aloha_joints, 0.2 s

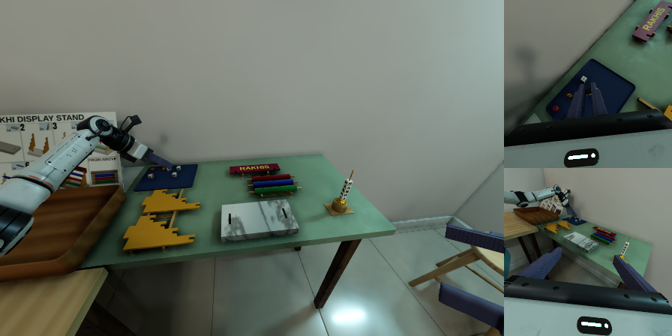R joints -10 43 44 136 -70 79 -26, 359 -233 184, 51 80 -33, 84 -55 -4, 128. L joints 62 55 -35 55 -99 72 -36, 655 506 60, 58 -24 -77, -39 -92 0, 14. Torso joints 222. Base. Head 14 33. Camera 156 22 431, 81 20 -54, 24 -97 0
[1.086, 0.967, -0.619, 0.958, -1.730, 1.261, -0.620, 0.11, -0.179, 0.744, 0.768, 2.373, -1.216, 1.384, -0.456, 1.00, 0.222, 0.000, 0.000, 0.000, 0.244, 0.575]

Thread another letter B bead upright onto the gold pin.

[1.066, 0.953, -0.598, 1.111, -1.763, 1.309, -0.509, 0.07, -0.177, 0.747, 0.768, 2.373, -1.214, 1.384, -0.454, 1.00, 0.221, 0.000, 0.000, 0.000, 0.243, 0.574]
